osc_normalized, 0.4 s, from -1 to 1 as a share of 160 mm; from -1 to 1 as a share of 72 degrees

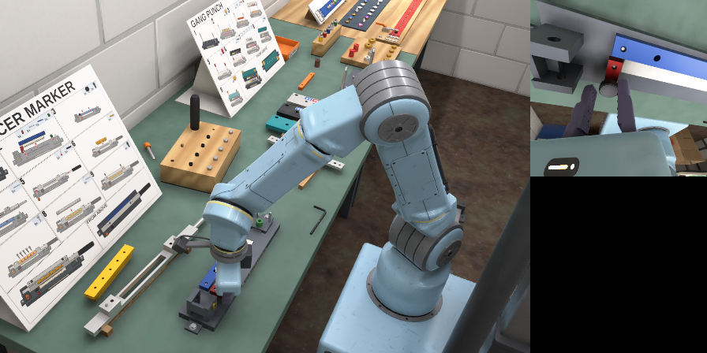R 380 240 901, 0 0 -100, 48 -88 0, 30. Base. Camera 85 862 1717, 28 -73 -62, -90 -42 9

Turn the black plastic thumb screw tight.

[0.033, -0.004, 0.004, 0.000, -0.001, 0.203, 0.15, 0.000, 0.000, 0.000]
